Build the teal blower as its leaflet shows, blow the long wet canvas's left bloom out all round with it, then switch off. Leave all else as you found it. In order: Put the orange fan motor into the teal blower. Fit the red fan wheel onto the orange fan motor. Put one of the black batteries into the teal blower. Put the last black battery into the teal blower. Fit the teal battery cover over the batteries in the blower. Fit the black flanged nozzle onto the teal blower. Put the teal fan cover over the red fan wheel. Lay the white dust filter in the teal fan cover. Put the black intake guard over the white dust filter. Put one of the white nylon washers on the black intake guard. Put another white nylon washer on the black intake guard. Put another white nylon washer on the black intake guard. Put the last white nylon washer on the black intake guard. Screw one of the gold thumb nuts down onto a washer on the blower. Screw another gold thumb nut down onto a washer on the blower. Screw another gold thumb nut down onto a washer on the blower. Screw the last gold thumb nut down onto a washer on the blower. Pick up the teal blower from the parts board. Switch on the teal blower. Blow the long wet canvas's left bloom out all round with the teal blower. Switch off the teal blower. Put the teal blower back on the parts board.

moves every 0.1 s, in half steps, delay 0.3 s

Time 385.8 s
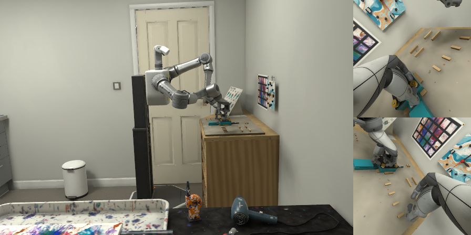C511 R584604809500600500583500556006t517535622i518567624m507547580r490544571e503561730 L588624863500600500404500528007t517466622i518433624m507453580r489457571e563498916

Lt500499500i500502499
Lt500498499i501507498m500500499r500500499
Lt500495498i501510497m500500496r500500497
L498500501501520502500t500494498e514518540
L498498501501562502500t500493498i501508497m500500497r500500497e526542601
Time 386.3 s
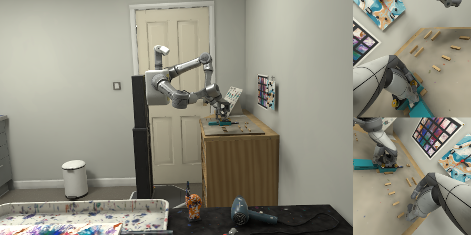C511 R584604809500600500583500556006t517535622i518567624m507547580r490544571e503561730 L587624863500600500404500528004t517463622i518433624m507453580r489457571e563498916

L501498502498596501500t500493498m500500497r500500497
L501498504496608499500t500493498m500500497r500500497
L499498503498608501500t500493498m500500497r500500497
L501500502500608500500t500493498m500500497r500499497
L501500502498608501500
